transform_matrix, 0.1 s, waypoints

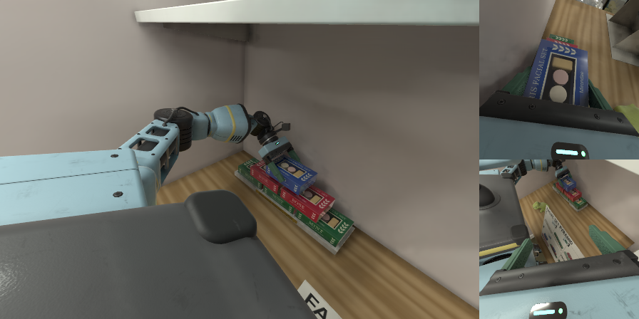R 247 -234 490, 22 78 -58, 96 -26 1, 110. L 534 406 141, 13 -81 -57, -99 -17 1, 96. Base. Head 59 37. Camera 132 75 560, 41 69 -60, 86 -51 0
right matrix: 0.146 0.964 0.221 0.247 0.561 -0.264 0.785 -0.234 0.815 0.010 -0.579 0.490; gripper: 0.110
left matrix: 0.100 -0.986 0.133 0.534 -0.561 -0.166 -0.811 0.406 0.822 0.006 -0.570 0.141; gripper: 0.096
base: 0.000 0.000 0.000
head: 1.037 0.640

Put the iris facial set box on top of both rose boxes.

right matrix: 0.148 0.965 0.218 0.247 0.558 -0.264 0.787 -0.234 0.817 0.005 -0.577 0.490
left matrix: 0.100 -0.986 0.133 0.533 -0.560 -0.167 -0.812 0.406 0.822 0.007 -0.569 0.123; gripper: 0.084
head: 1.036 0.631
